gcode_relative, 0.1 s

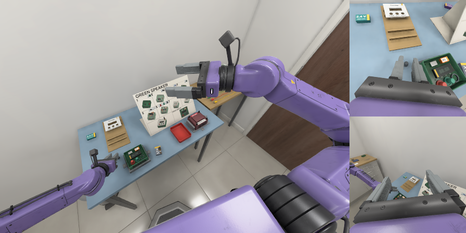R 419 -131 513, 59 78 -21, 81 -57 14, 94. L 489 207 70, 75 -16 -64, -21 -98 0, 24. Base. Head -19 48. Camera 124 -26 697, 63 -22 -74, -33 -95 0

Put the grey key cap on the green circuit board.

T2 G91 G1 X4.0 Y-0.9 Z-6.8
